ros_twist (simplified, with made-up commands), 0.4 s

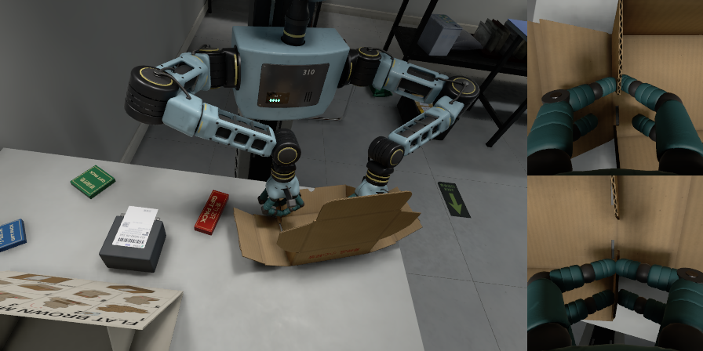R 407 -73 69, 17 7 -98, 2 -100 -7, 0, tips 19 -6 110, 19 7 110, -19 8 109, -19 -8 110. L 454 166 45, 35 -10 -93, -3 -99 10, 0, tips 19 8 130, 19 -5 124, -19 -26 110, -19 26 110. Base. Camera 854 -293 770, -62 21 -75, 20 97 11

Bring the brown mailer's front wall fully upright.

right_twist: {linear: {x: 0.025, y: 0.003, z: -0.002}, angular: {x: 0.00, y: -0.13, z: 0.00}}
right_gripper: {position: 0.000}
right_thumb: {thumb_x: 0.000, thumb_y: -0.005, thumb_z: 0.000}
right_index: {index_x: 0.000, index_y: 0.007, index_z: 0.001}
right_middle: {middle_x: 0.000, middle_y: 0.000, middle_z: 0.000}
right_ring: {ring_x: 0.000, ring_y: 0.000, ring_z: 0.000}
left_twist: {linear: {x: 0.000, y: 0.000, z: 0.000}, angular: {x: 0.00, y: 0.00, z: 0.00}}
left_gripper: {position: 0.000}
left_thumb: {thumb_x: 0.000, thumb_y: 0.000, thumb_z: 0.000}
left_index: {index_x: 0.000, index_y: 0.000, index_z: 0.000}
left_middle: {middle_x: 0.000, middle_y: 0.000, middle_z: 0.000}
left_ring: {ring_x: 0.000, ring_y: 0.000, ring_z: 0.000}
cmd_vel: {linear: {x: 0.000, y: 0.000}, angular: {z: 0.000}}
